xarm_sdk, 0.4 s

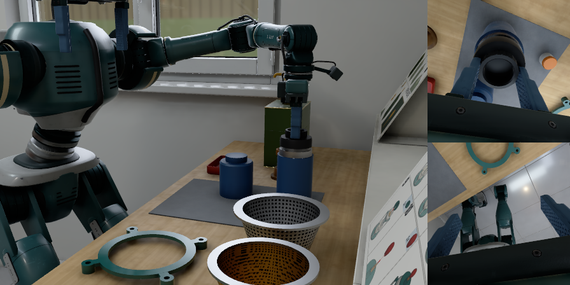R 377 -177 379, 0 0 -100, 0 -100 0, 110. L 550 248 175, -1 0 -100, 42 -91 -1, 49. Base. Camera 1041 -704 399, -59 77 -23, 79 61 -1
right.set_servo_cartesian([377.1, -177.3, 378.7, -180.0, 0.0, 0.0])
right.set_gripper_position(850)
left.set_servo_cartesian([550.0, 247.7, 174.7, -179.7, 0.2, 24.8])
left.set_gripper_position(378)
base.move(0.0, 0.0, 0.0)

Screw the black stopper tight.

right.set_servo_cartesian([377.0, -177.3, 378.2, -180.0, 0.0, 0.0])
left.set_servo_cartesian([550.0, 246.7, 182.2, -180.0, 0.3, 24.8])
left.set_gripper_position(463)
base.move(0.0, 0.1, 0.0)
